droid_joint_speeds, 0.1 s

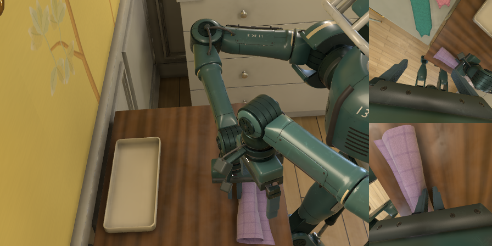R joints 101 28 -113 115 -89 69 16, 377 -80 41, 0 0 -100, 93 -36 0, 13. L joints 125 34 -97 101 -59 97 -112, 400 116 300, 0 0 -100, 0 -100 0, 110. Torso joints 353. Base. Camera 673 676 1103, -17 -70 -69, -94 33 -10

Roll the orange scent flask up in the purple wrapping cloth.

[0.05, -0.06, 0.06, 0.22, 0.00, 0.04, 0.28, 0.88, 0.00, 0.00, 0.00, 0.00, 0.00, 0.00, 0.00, 0.00, 0.000, 0.000, 0.000, 0.00]
